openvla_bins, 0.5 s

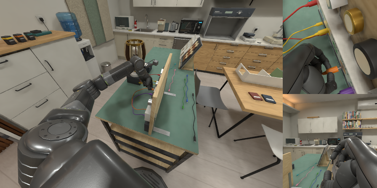R 497 78 144, -43 -17 89, 44 -90 4, 15, tips 17 25 107, 17 68 108, 6 43 75, -10 40 66, -22 39 60. L 70 -25 668, 25 95 21, -31 28 -91, 1, tips 18 -35 106, 19 -56 108, 7 -45 62, -10 -44 55, -22 -42 50. Base. Head 35 44. Camera 609, 0 -72 -69

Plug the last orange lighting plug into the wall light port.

127 128 128 128 128 128 41 128 128 128 128 128 128 128 128 128 128 128 128 128 128 128 134 130 126 128 126 127 0 129 126 127 129 130 126 128 128 129 128 129 128 128 128 128 128 128 128 128 128
